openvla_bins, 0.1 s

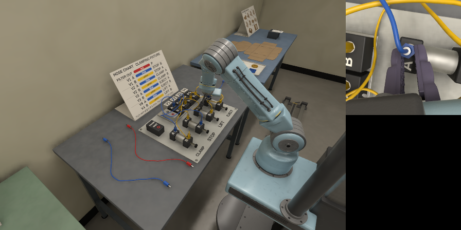R 216 -124 1179, 17 22 96, 96 17 -21, 12. Base. Camera 747, -1 -76 -64

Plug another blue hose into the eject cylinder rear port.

128 128 128 128 128 128 0 128 128 128
